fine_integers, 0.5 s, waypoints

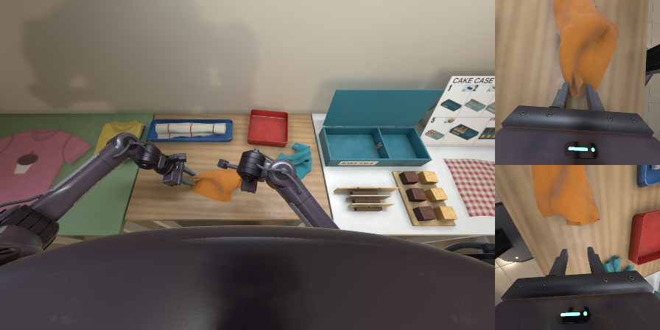R 398 -10 115, 24 0 -97, 96 -17 24, 38. L 436 230 34, 2 -45 -89, -100 0 -2, 33. Base. Head 0 62. Camera 119 2 756, 47 0 -88, 0 -100 0
39824,-998,11548,22675,19142,2801,3783,43565,22968,3429,19628,-19691,4914,3308,0,0,0,1,10817

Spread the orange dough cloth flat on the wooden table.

39821,-1024,11547,22680,19144,2805,3783,43576,24101,4243,19640,-19698,4900,3805,0,19,-1,-7,10806
